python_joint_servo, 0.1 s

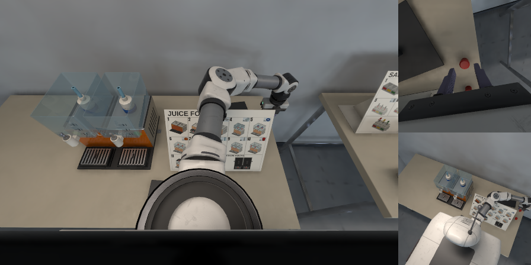R joints 3 88 111 67 84 70 111, 753 -356 62, 1 0 -100, -1 -100 0, 44. Torso joints 669. Base. Head 0 58. Camera 239 0 726, 53 0 -85, 0 -100 0
arm.servo_j([0.053, 1.539, 1.939, 1.169, 1.461, 1.217, 1.943])
arm.gripper.move(0.044)
torso.move(0.669)
base.move(0.000, 0.000, 0.000)
head.move(0.000, 1.011)

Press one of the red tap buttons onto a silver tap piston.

arm.servo_j([0.069, 1.497, 1.957, 1.129, 1.478, 1.189, 1.957])
head.move(0.000, 1.010)
